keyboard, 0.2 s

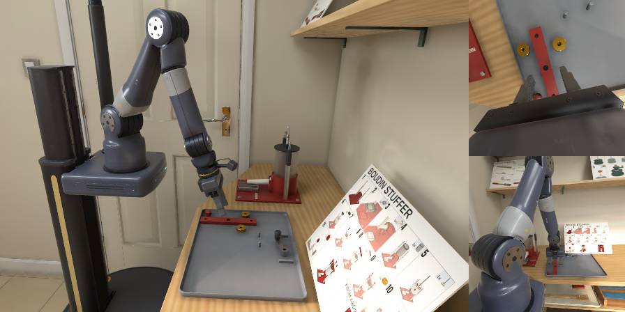R -27 483 867, 34 94 -2, -4 0 -100, 54. Base. Camera 546, 1 33 94, 100 -2 0

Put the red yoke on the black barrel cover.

> d1 w1
